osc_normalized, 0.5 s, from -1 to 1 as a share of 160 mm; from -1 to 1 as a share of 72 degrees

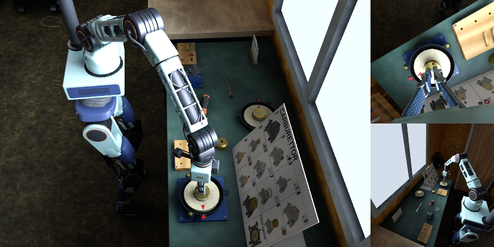R 356 -507 86, 2 0 -100, 27 96 0, 9. Camera 252 -1069 1160, 6 62 -78, 99 -10 -1

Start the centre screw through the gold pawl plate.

[0.001, -0.001, -0.001, 0.001, -0.001, -0.490, 0.99]
